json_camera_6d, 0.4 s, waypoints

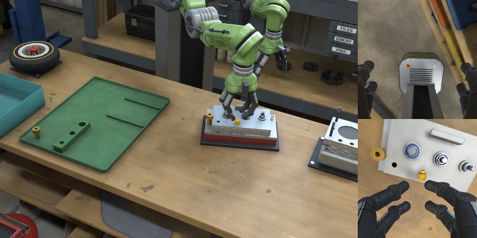R 184 -20 1459, -2 80 60, 98 -9 16, 22, tips 18 -20 147, 18 19 147, -18 20 147, -18 -19 147. L 347 -188 1826, -2 80 60, -84 31 -44, 126, tips 18 74 147, 18 -74 147, -18 -74 147, -18 74 147. Base. Camera 984, 2 -80 -60
{"right": {"position": [0.184, -0.020, 1.459], "rotation": [-0.179, -0.594, 0.784, 0.984, -0.090, 0.157], "gripper": 0.022, "thumb": [0.018, -0.020, 0.147], "index": [0.018, 0.019, 0.147], "middle": [-0.018, 0.020, 0.147], "ring": [-0.018, -0.019, 0.147]}, "left": {"position": [0.347, -0.188, 1.826], "rotation": [0.542, 0.510, -0.667, -0.840, 0.311, -0.445], "gripper": 0.126, "thumb": [0.018, 0.074, 0.147], "index": [0.018, -0.074, 0.147], "middle": [-0.018, -0.074, 0.147], "ring": [-0.018, 0.074, 0.147]}, "base": [0.000, 0.000, 0.000]}

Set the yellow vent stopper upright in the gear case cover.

{"right": {"position": [0.202, -0.019, 1.453], "rotation": [-0.115, -0.594, 0.796, 0.993, -0.050, 0.106], "gripper": 0.023, "thumb": [0.018, -0.020, 0.147], "index": [0.018, 0.019, 0.147], "middle": [-0.018, 0.019, 0.147], "ring": [-0.018, -0.020, 0.147]}, "left": {"position": [0.347, -0.189, 1.826], "rotation": [0.542, 0.511, -0.667, -0.840, 0.312, -0.445], "gripper": 0.126, "thumb": [0.018, 0.074, 0.147], "index": [0.018, -0.074, 0.147], "middle": [-0.018, -0.074, 0.147], "ring": [-0.018, 0.074, 0.147]}, "base": [0.000, 0.000, 0.000]}
